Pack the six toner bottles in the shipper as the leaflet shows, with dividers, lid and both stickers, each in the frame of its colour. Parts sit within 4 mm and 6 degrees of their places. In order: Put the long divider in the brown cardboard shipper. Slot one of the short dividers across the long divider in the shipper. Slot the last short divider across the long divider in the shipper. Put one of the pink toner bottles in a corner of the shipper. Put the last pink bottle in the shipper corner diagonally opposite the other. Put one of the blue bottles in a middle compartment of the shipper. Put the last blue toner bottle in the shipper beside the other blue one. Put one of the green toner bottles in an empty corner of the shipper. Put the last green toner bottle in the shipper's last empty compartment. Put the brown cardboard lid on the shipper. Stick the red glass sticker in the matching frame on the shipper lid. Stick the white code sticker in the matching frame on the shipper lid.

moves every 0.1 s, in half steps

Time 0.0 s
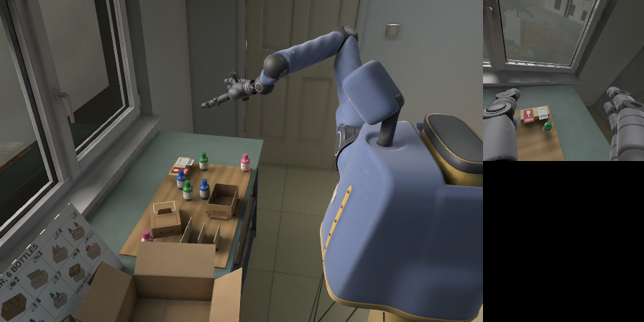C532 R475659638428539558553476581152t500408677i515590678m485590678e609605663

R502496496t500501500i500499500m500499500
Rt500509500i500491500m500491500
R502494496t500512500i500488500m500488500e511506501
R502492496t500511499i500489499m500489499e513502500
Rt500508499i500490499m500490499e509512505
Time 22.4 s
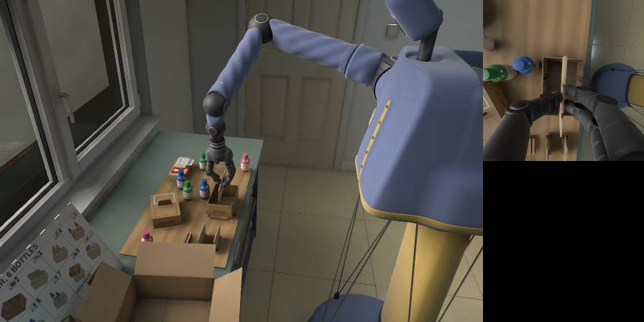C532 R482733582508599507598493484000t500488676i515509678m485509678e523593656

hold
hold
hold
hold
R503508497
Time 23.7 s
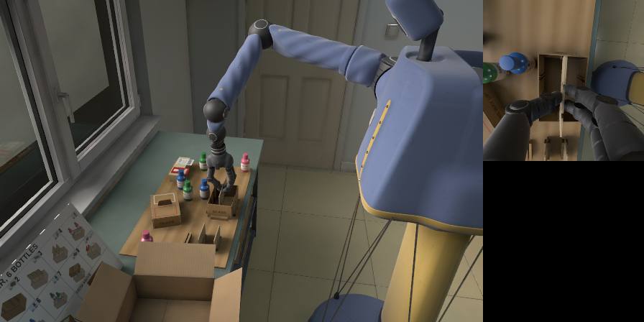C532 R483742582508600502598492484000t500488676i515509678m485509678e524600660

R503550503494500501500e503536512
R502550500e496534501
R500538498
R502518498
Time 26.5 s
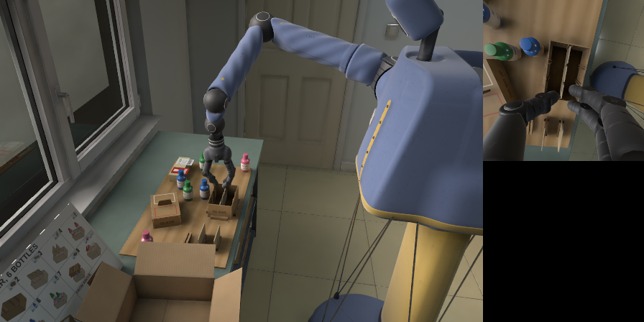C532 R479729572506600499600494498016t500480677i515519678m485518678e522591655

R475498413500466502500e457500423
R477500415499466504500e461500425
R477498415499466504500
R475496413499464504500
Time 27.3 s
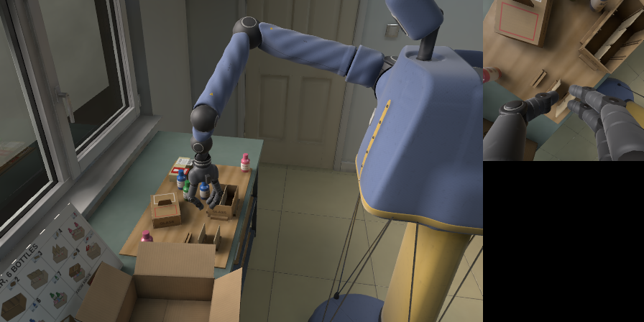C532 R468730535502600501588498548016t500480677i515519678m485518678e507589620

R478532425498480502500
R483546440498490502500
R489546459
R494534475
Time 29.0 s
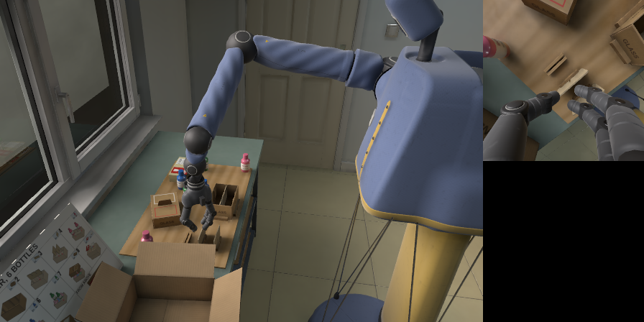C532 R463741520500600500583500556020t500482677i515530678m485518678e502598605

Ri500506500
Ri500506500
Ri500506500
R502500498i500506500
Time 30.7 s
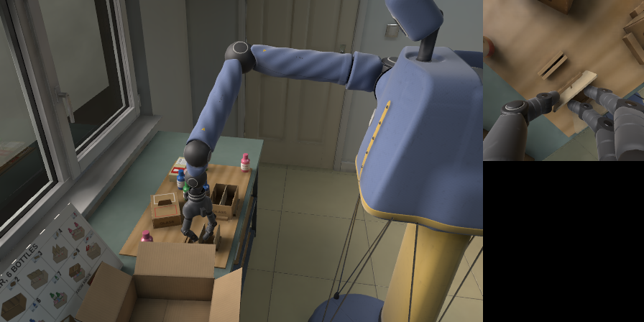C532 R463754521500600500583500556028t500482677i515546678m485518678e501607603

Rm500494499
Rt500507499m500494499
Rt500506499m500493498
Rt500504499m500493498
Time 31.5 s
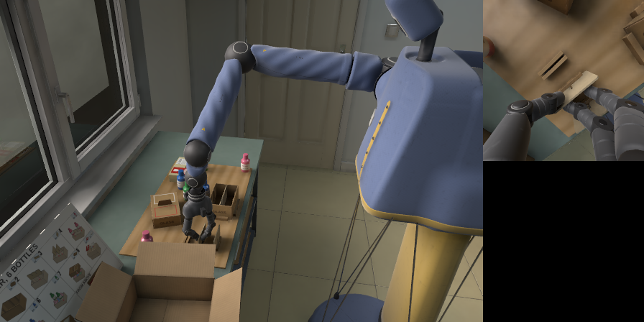C532 R463754521500600500583500556014t500491675i515546678m485508676e501607603

Rt500502499m500493497
Rm500493497
Rt500503499
R502492498
R502472498e502478498
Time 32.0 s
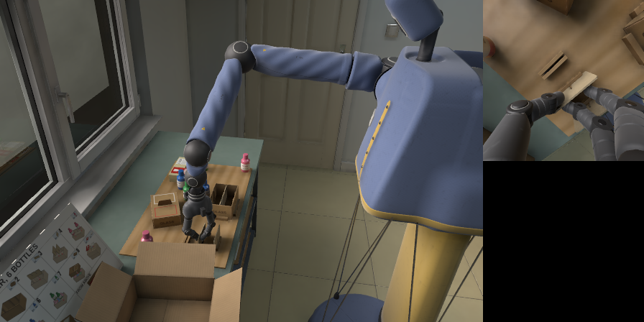C532 R463753521500600500583500556013t500491675i515546678m485506676e501607603

R502446500e504460499
R504422499e508450507
R502408502500498500500e510448516
R508406519500486498500e517436529
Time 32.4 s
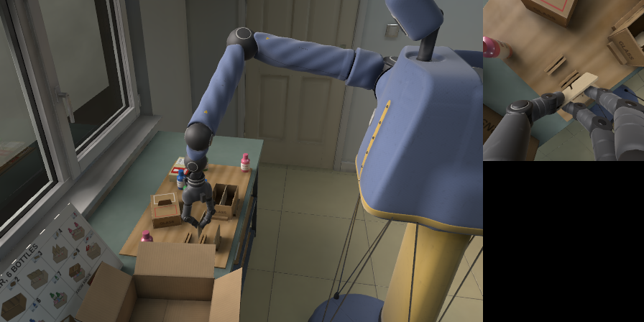C532 R463735521500600500581500558013t500491675i515546678m485506676e503596606

R516414537500472498500e522434544
R526440564497456497500e528442563
R530466583497442495500e530454573
R535486595497436495500e531466577
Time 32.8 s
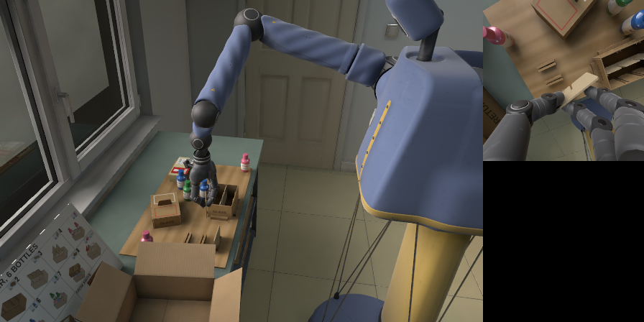C532 R469725537502600498555501583013t500491675i515546678m485506676e509582619

R537494594497434495500e532470573
R537498594497434495500e532480571
R535498595497434495500e533504587
R537498594495434495500e536512588
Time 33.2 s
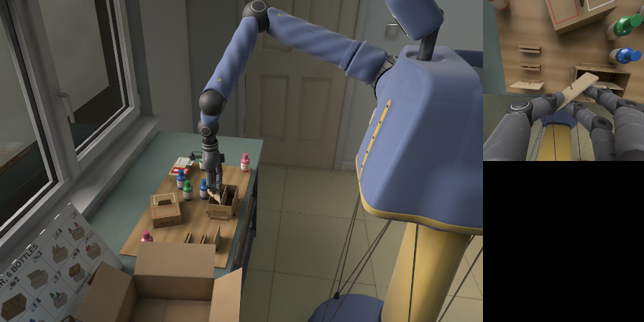C532 R476724558507600496508503600013t500491675i515546678m485506676e517577637

R537500594495434495500e538520588
R537498594497434495500e538518582
R534500591497436495500e540522579
R532508583497440497500e534520562
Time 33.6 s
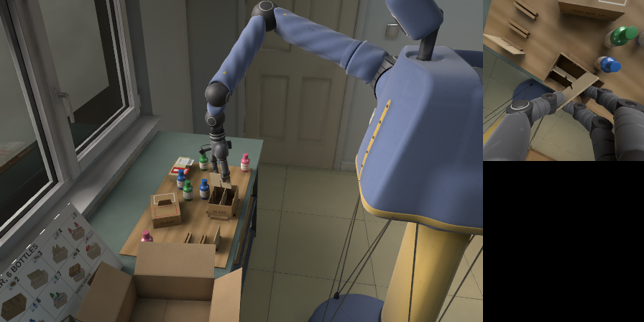C532 R484725579511599496460508592013t500491675i515546678m485506676e526580656

R527518570499450496500e523512540
R516528537500470498500
R506536511
R502524500502498500500
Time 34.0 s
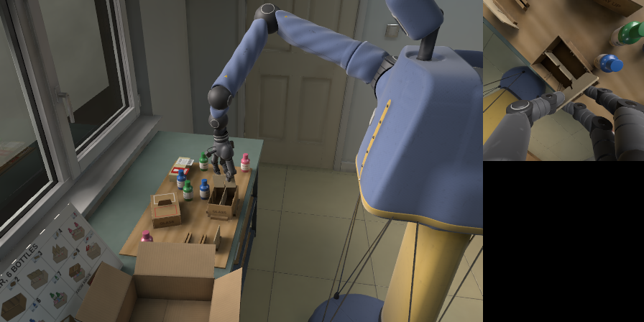C532 R487732587513599498444509582013t500491675i515546678m485506676e529584662

hold
hold
hold
hold
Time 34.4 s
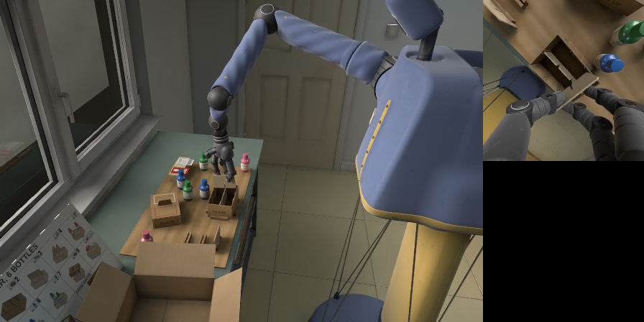C532 R487732587513599498444509582013t500491675i515546678m485506676e529584662

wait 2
R502498498
R502502498
R501512496500496502500
R503518493500494502500
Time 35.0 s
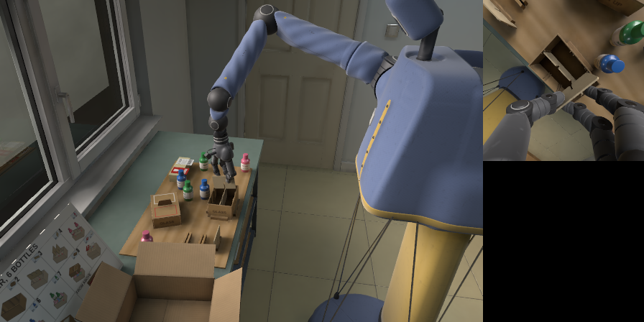C532 R487733587513599498443509582013t500491675i515546678m485506676e528585661

R503520493501494504500
R499516496501496504500
R497508497
R500506498501500506500
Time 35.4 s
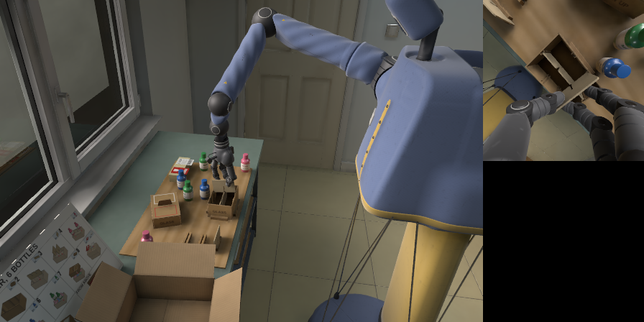C532 R487737586511599499441507580013t500491675i515546678m485506676e527587660

R503508497500500510500
R510514498501500514500
R512520497503500516500
R511532496503500514500e502550520
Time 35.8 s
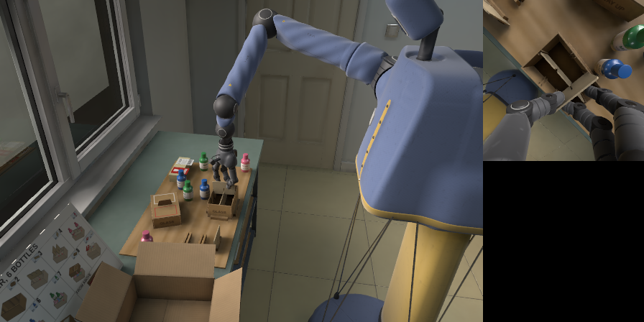C532 R488741586502600500440501580013t500491675i515546678m485506675e527589662

R507544496e501568522
R504546499
R502538498500500502500
R502524498
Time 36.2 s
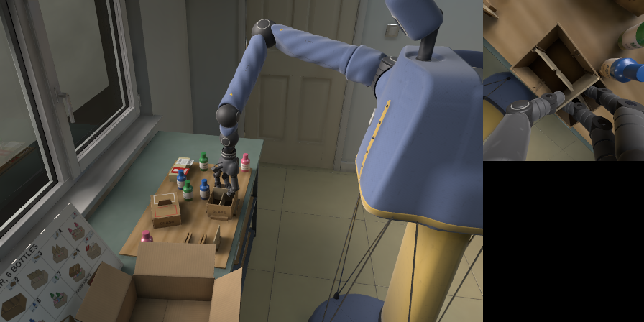C532 R488750586499600501440498580013t500491675i515546678m485506675e527600664

R503510497
hold
Rt500502499m500500499
Rt500503499
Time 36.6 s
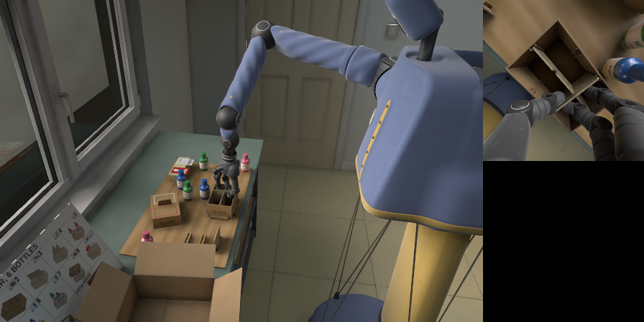C532 R488752586498600501440498580013t500491675i515546678m485506675e526601664

hold
Rt500504499
Rm500497500
R500496498m500496500
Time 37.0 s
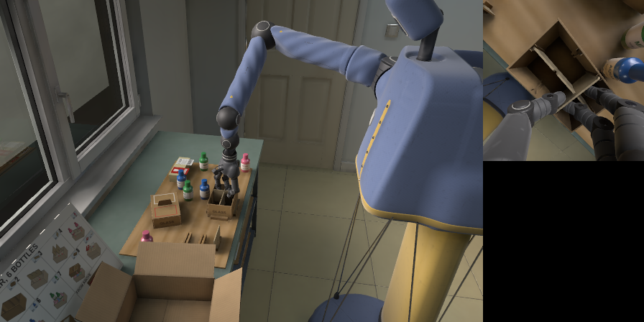C532 R489752586498600501440498580013t500492675i515546678m485508676e526601664

hold
hold
hold
R499496496
hold
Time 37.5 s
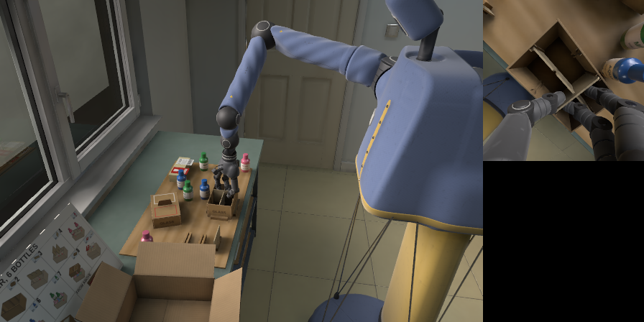C532 R488752586498600501440498580013t500492675i515546678m485507676e526601664

hold
R502498498
Rt500494501m500506501
Rt500495500
hold
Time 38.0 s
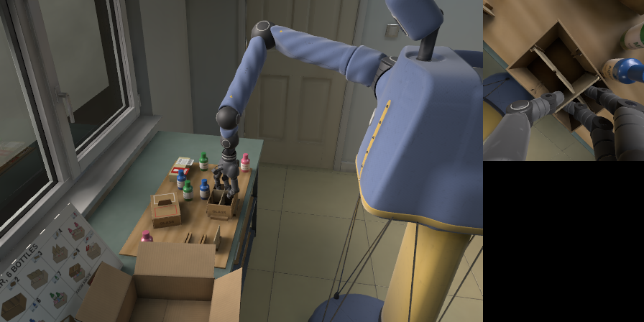C532 R488752586498600501440498580016t500489676i515546678m485509676e526601664

Rt500494501m500507503
Rt500493502m500508503
Rt500493502
Rt500495502
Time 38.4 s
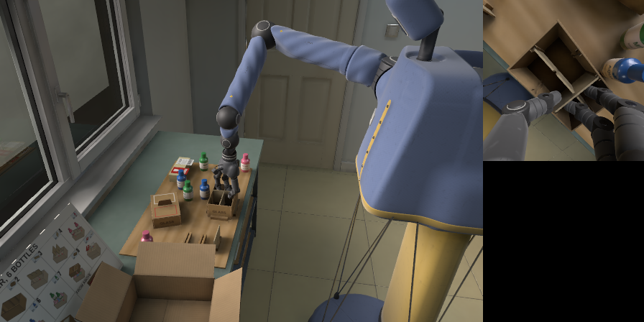C532 R488751586498600501441498580022t500484676i515546678m485511677e526601664

Rt500497502m500507502
Rt500501501m500507502
Rt500504500
Rt500506499m500507502
Rt500507498m500507502
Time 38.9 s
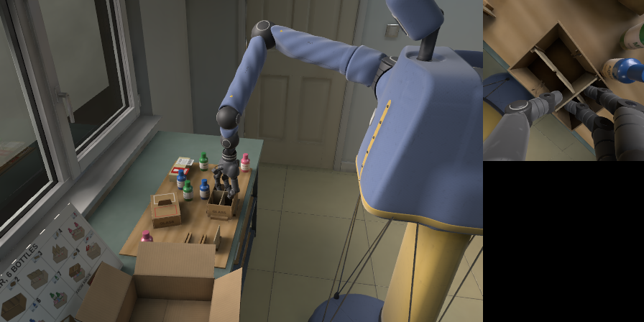C532 R488751586498600501441498580020t500486677i515546678m485512678e526601664

Rt500502499m500507502
Rt500504498m500506502
Rm500504502
Rm500504501
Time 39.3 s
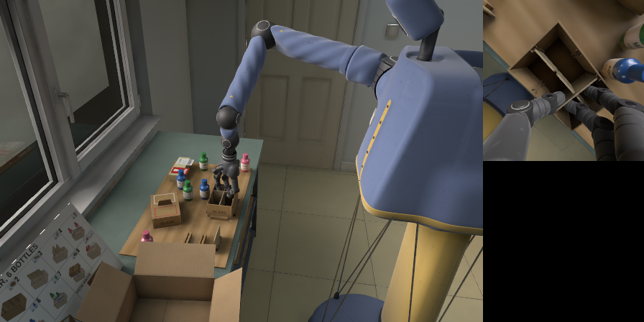C532 R488751586498600501441498580015t500492675i515546678m485512678e526601664

hold
Rm500504501
hold
Rm500503501
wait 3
R500496500
